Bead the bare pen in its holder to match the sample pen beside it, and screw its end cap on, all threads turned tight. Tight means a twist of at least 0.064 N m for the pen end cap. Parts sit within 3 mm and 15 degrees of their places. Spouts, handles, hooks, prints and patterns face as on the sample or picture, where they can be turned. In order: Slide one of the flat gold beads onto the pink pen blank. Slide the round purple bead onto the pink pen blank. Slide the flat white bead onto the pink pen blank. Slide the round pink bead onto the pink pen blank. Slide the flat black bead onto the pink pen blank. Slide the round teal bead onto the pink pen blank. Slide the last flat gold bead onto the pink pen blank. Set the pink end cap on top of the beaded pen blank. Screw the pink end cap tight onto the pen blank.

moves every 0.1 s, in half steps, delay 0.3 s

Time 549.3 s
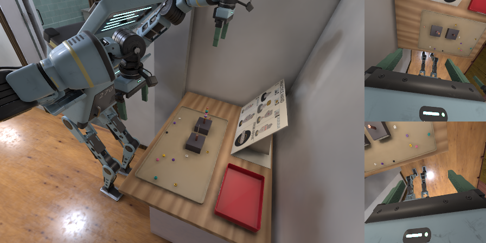C541 R472600377500600500457500410110e410566337 L550563458501600500459500409110e498547499

hold
R500498500e503506496 L500502500
R500490500e512514493 Le497488508
R500482500e516514492 L502502499e498480513
R498476501499500498500e515508494 L502504499e499472519
R498470501e514498497 Le499466523
R498464501e513490500 Le498464522
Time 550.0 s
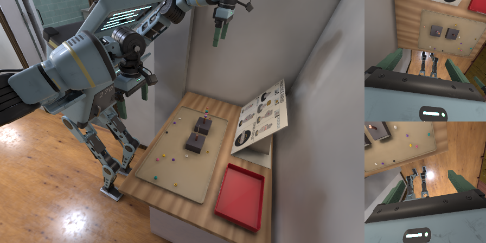C541 R472598377500600500457500410110e412568336 L550563458501600500459500409110e497545501

R499460503e511484503 L500502500e497460520
R500460500e509480504 Le499462519
R500458500e506478506 Le497462515
R500462500e502476508 Le497466511
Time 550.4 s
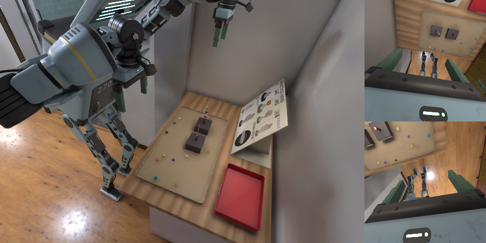C541 R472591377501600499457500410110e414567335 L550563458501600500459500409110e497539504

R500466500e500478509 Le495470507
R500468500e498480510 L500500500e493474504
R502476499e497480511 Le494480501
R502486499e496484509 L498500501
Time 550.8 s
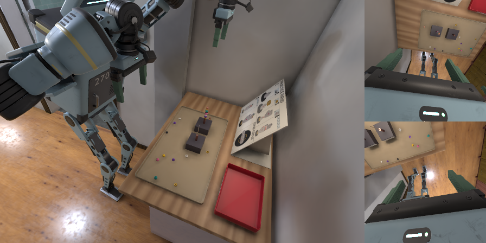C541 R472581377501600499457500410110e415561337 L550563458501600500459500409110e496530508

R504490498e497488506
R504500498501500502500
R502500499
hold
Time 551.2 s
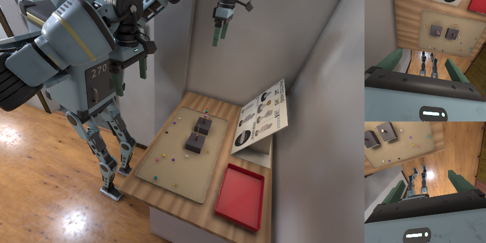C541 R472577377501600499457500410110e414557339 L550563458500600500459500409110e494527508

R498496501
hold
hold
B500499500
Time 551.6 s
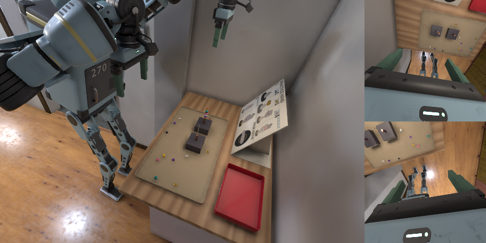C541 R472578377500600500457500410110e415558339 L550563458500600500459500409110e494527508

B501496500
B503492499
B505487499
B506483498
B507480498
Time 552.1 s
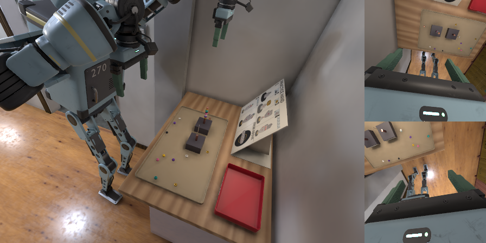C541 R472577377500600500457500410110e415558339 L550563458500600500459500409110e494527507

B509477498
B510473498
B511470497
B511468497
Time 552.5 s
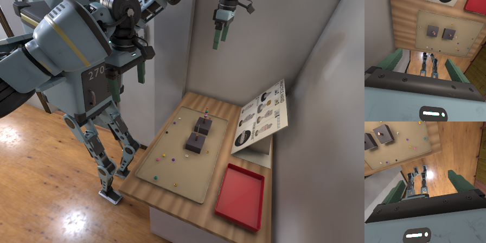C541 R471577367500600500457500410110e413558329 L549563448501600500458500409110e494527497

B512466496
B513464496
B513462496
B514461497
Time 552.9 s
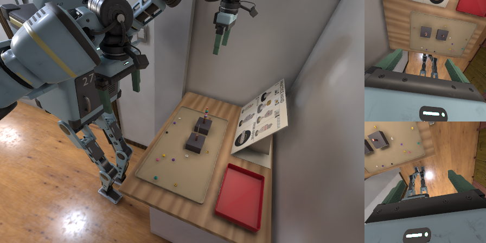C541 R469577353500600500456500410110e410558314 L548563433501600500457500410110e493527482

B514462497
B514462496
B513462496
B513463497
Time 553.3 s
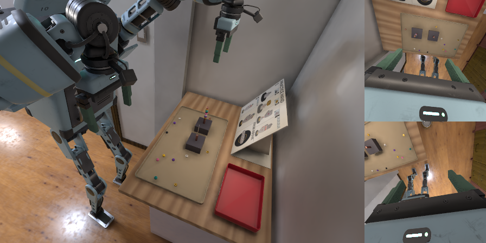C541 R466577335500600500455500411110e407557297 L546563414501600500456500410110e491527463

B512465497
B512466497
B511468497
B511471497
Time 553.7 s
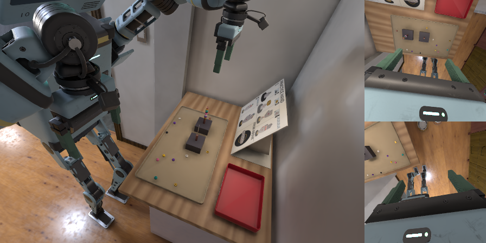C541 R462577317500600500454500411110e403557280 L543563395501600500455500410110e489526446

B510474497
B508477498
B506481498
B505484498
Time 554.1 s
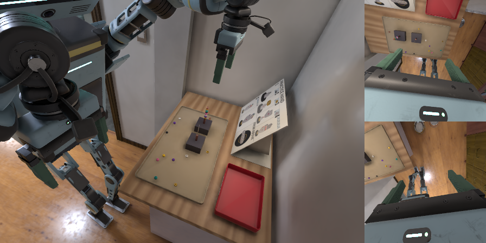C541 R460577302500600500453500412110e400557266 L541563380501600500455500411110e488527431

B505488499
B503493500
B501497500
hold
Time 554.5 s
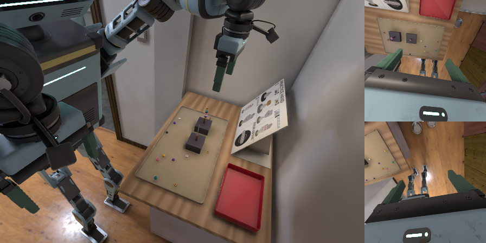C541 R458577294500600500453500412110e399557259 L540563371501600500454500411110e487526423

hold
hold
hold
L493528492500504500460e508504518
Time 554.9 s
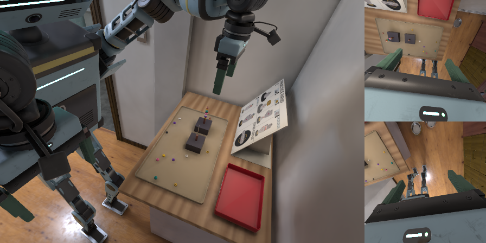C541 R458577293500600500453500412110e398557258 L540563370501600500454500411110e487526423

L485556490500510500460e519510533
L477580486500518500460e534526538
L475590482500526500460e539538538
L473604479498530501460e541544529
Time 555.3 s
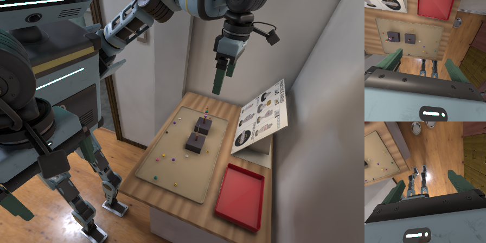C541 R458578292500600500453500412110e399558258 L539567369501600500452500412096e489528426

L472602477498530501466
L472600480500528500500
L472598480500528500500
L472604480498530501500e519536496
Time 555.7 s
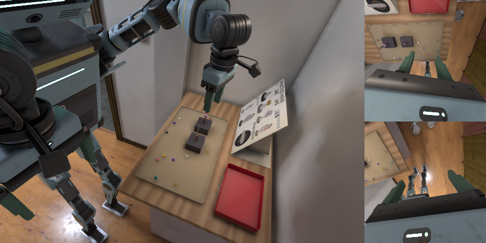C541 R458578293500600500453500412110e399558258 L534588365500600500436500423038e496536432

L472604480498530501500e516536488
L472602480500530500500e515538482
L472608480500530500500e516546476
L473604479500528500500e513546476
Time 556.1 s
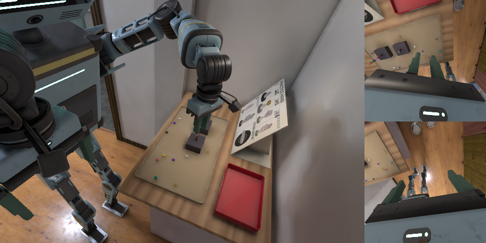C541 R458577293500600500453500412110e398557258 L528609360500600500421500438026e500543431

L473600479500528500500e511546472
L473602481500528500500e510552471
L473602481498530501500e508554470
L473600479498530501500e504554467
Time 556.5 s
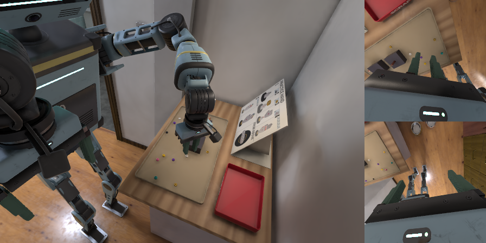C541 R458577293500600500453500412110e398557258 L522632356500600500410500457026e503554425

L473602481500528500500e508570470
L479582484499520498500e507566484
L486558488499512498500
L493532492
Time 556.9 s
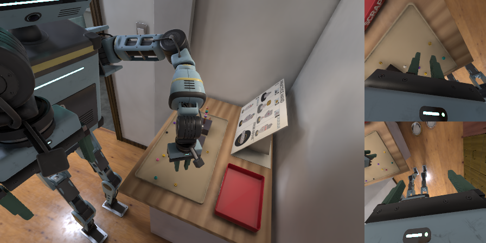C541 R458578293500600500453500412110e399558258 L516655351500600500402500478026e505567418

hold
hold
hold
hold
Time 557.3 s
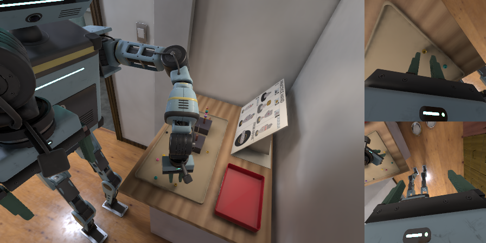C541 R458577293500600500453500412110e398557258 L514665349500600500401500486026e505573416

L503504501
L505510501
L505514501
L503516501
L500516500
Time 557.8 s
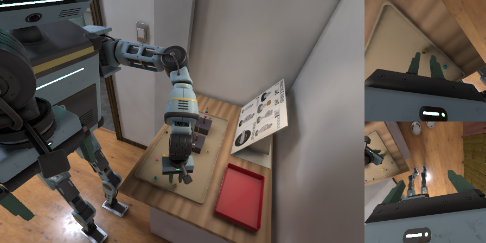C541 R458577293500600500453500412110e398557258 L514666349500600500401500486026e505574416

L500516500
L500516500
L500516500498500501500
L500516500
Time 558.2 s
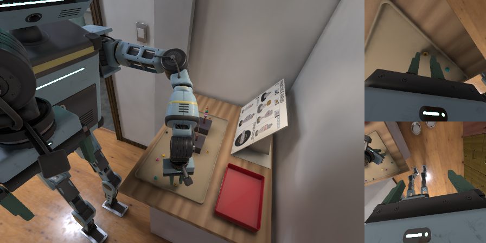C541 R458577293500600500453500412110e398557258 L515669349500600500401500486026e505576416

L500512500
L500508500
hold
hold
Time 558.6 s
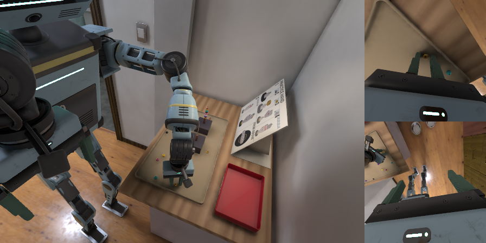C541 R458577293500600500453500412110e398557258 L515673349500600499401500486026e505579415

L500500500500500500484
hold
hold
hold
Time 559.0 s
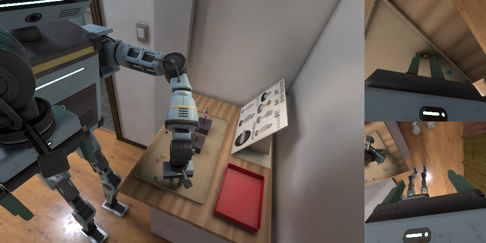C541 R458577293500600500453500412110e398557258 L515673349500600499401500486023e505579415

hold
L500500500500500500497
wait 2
L502478508
L507456516
L516438535e509452539
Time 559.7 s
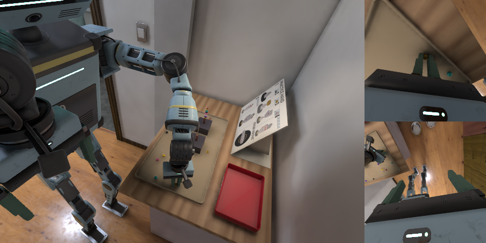C541 R458577293500600500453500412110e398557258 L515673349500600500401500486012e505579415

L523432554e510446557
L530430566e510448571
L530436570e507458575
L530442573e504464577
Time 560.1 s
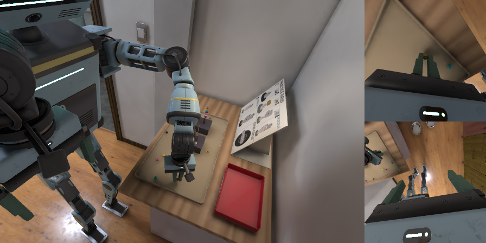C541 R458577292500600500453500412110e398557258 L517663355500600499401500486012e507570424

L532444574e500468574
L533446576e496472575
L533446576e494486580
L533448578e493498583
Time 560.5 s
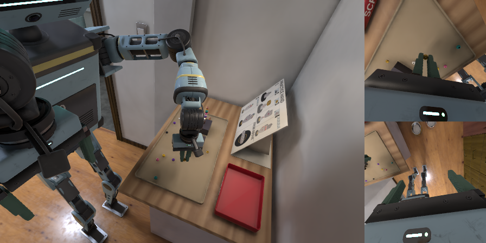C541 R458577293500600500453500412110e398558258 L523650370500600499401500486012e508562441

L533450578
L534454580502500499500
L533460578
L526476568
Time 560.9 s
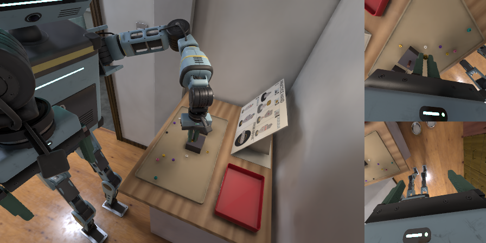C541 R458577293500600500453500412110e398558258 L529640385500600499401500485012e506560454

L521490551
L511498526
L504500507
L500500500
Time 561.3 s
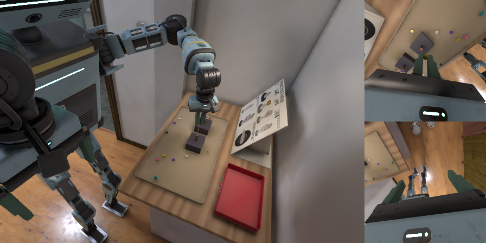C541 R458577293500600500453500412110e399558258 L536631402500600499401500485012e503560471

hold
L500502500
L500514500
L499528498e503504493
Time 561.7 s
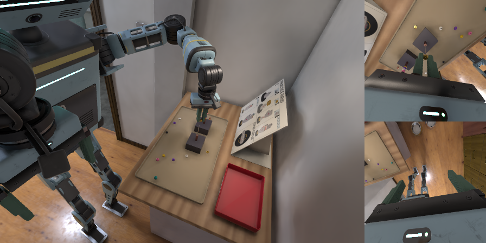C541 R458577292500600500453500412110e399558258 L537631404500600500401500485012e502560471

L499528498
L500520500
L499518503
L500520500
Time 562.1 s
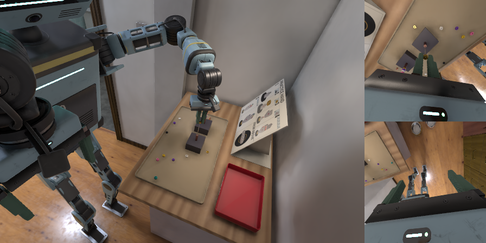C541 R458577293500600500453500412110e398557258 L537635404500600500401500485012e503560470

L500532500
L500544500
L500556500e508538498
L502558499
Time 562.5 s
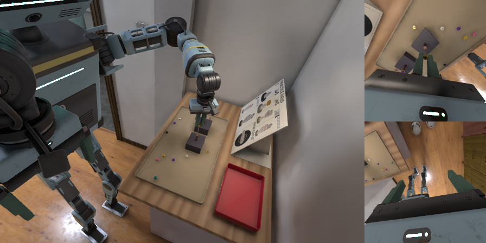C541 R458577293500600500453500412110e398557258 L537640404500600500401500486012e503563470

L501548502
L500530500
L500516500
hold
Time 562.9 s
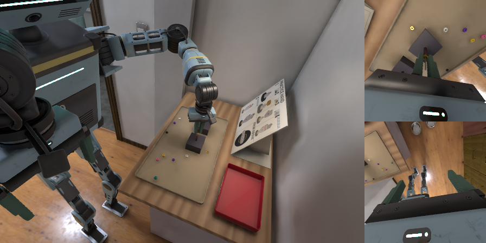C541 R458577293500600500453500412110e398557258 L537652404500600500401500485012e505570469

hold
L498500501500500500514
hold
hold
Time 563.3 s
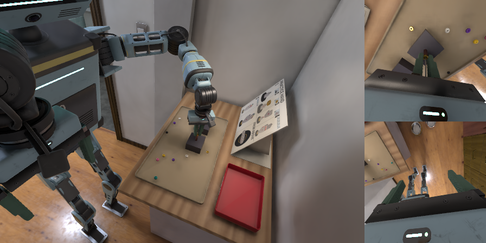C541 R458577293500600500453500412110e398557258 L537654404500600500401500485012e505571469

hold
L500496500500498500500
L497476507500490500500
L494454517500482500500
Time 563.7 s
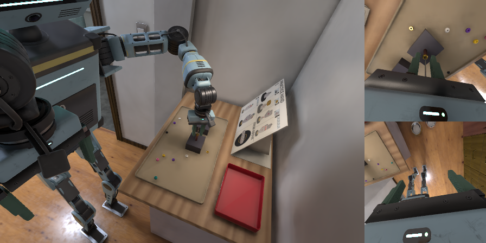C541 R458577293500600500453500412110e398557258 L537654405500600500401500485026e505571469

L486450536500472500500
L478462553501464502500
L473480565501460502500e469492565
L470494567500460500500e465508570
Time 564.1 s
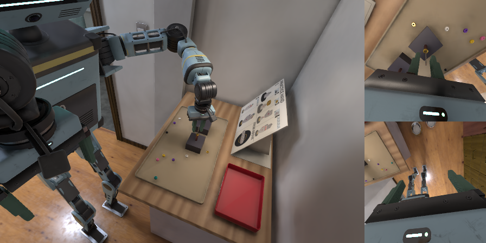C541 R458577292500600500453500412110e398557258 L536647407500600500403500476026e504569472

L468512563500462500500e463528571
L465524558500462500500
L462538550501462502500
L461544544500462500500
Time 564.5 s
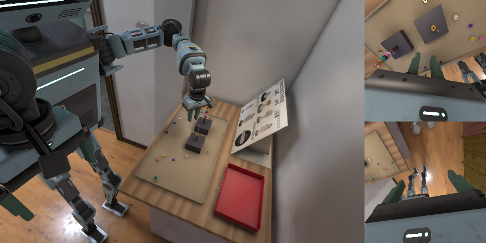C541 R458577293500600500453500412110e398557258 L529645422500600500416500446026e495570489

L462550541500460500500
L461552540501460502500
L461552537501462502500
L459552536500462500500
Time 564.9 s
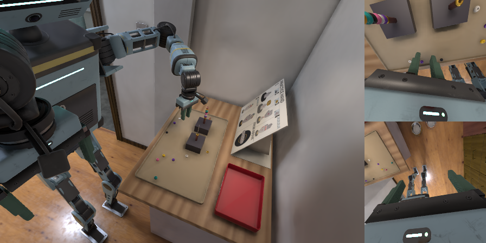C541 R458577293500600500453500412110e398557258 L521654432500600500435500424026e489576499

L463548531500468500500
L470542527500476500500e476524522
L481526516
L494508506500496500500
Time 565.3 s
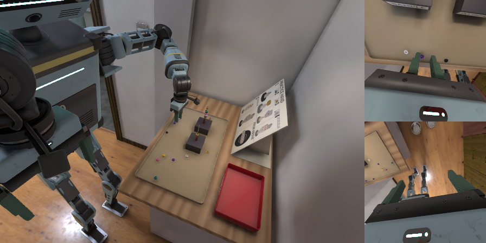C541 R458577293500600500453500412110e398557258 L512665440500600500458500409026e483580505

hold
hold
L500510500
L501518502
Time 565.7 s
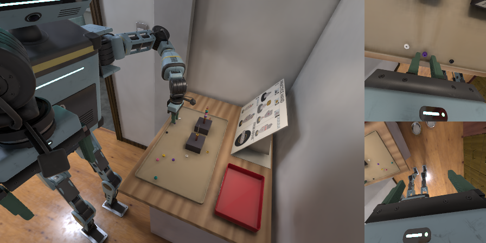C541 R458577293500600500453500412110e398557258 L510668442500600500463500407026e481582507

L501522502
L501518502
L500514500
L500510500
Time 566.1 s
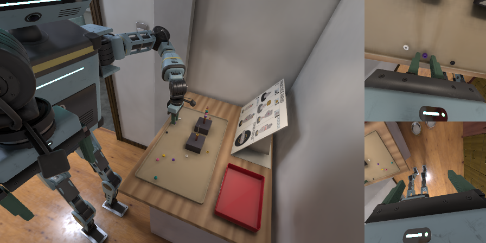C541 R458577293500600500453500412110e398557258 L510671442500600500463500407026e482583506

hold
hold
L500500500498500501484
hold
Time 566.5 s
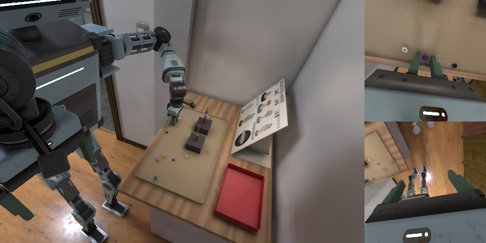C541 R458577293500600500453500412110e398557258 L510674443500600500463500407026e482583505

L500500500500500500500
hold
hold
hold
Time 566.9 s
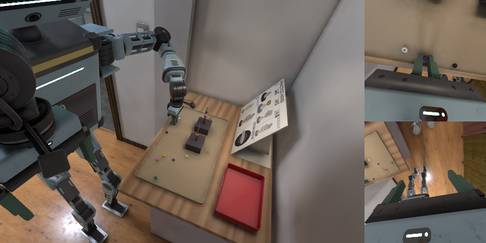C541 R458577293500600500453500412110e398557258 L510674443500600500463500407013e482583505

L505478492
L510452485
L519434470
L528428458
L534426447
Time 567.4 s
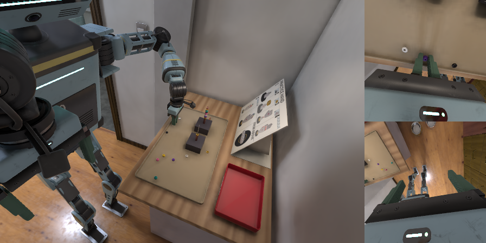C541 R458577293500600500453500412110e398557258 L511670441500600500463500407013e482583505

L538428443e540472458
L539430440e541468452
L539432440e539470449
L541434436e539470444
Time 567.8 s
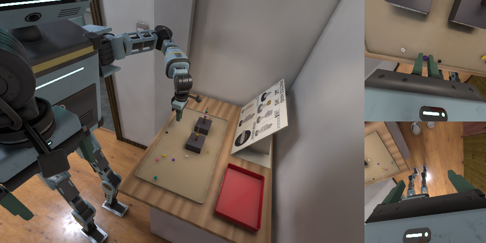C541 R458577293500600500453500412110e398557258 L517655432500600500463499407013e489578499

L543438435
L547448435
L549456434
L544472441
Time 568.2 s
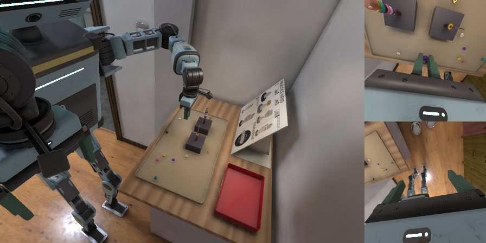C541 R458577293500600500453500412110e399558258 L526640418499600500463500407013e497572487

L534488456
L519498477
hold
L501500502
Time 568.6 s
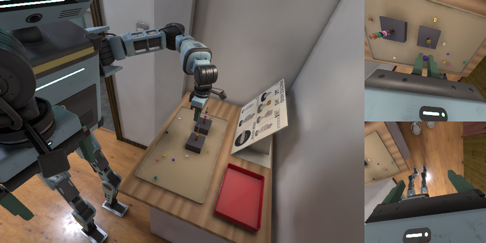C541 R458577293500600500453500412110e399558258 L534632407499600500463499407013e502569476

hold
hold
hold
L501516502
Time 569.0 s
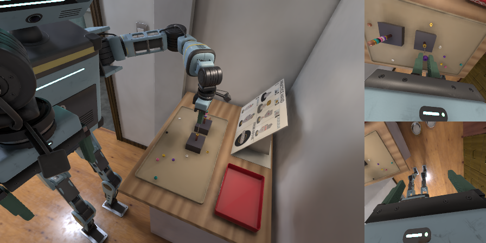C541 R458577293500600500453500412110e399558258 L537632404500600499463499407013e504569473

L501530502
L501528502e501502497
L500520500e501500497
L500522500
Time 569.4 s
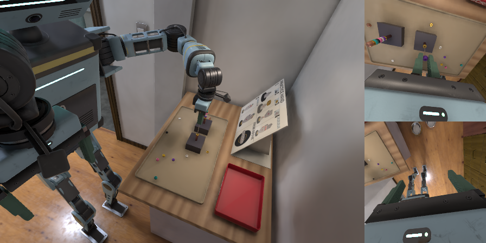C541 R458577293500600500453500412110e399558258 L537635404500600500463500407013e504570473

L498534501
L500548500
L500560500
L500556500
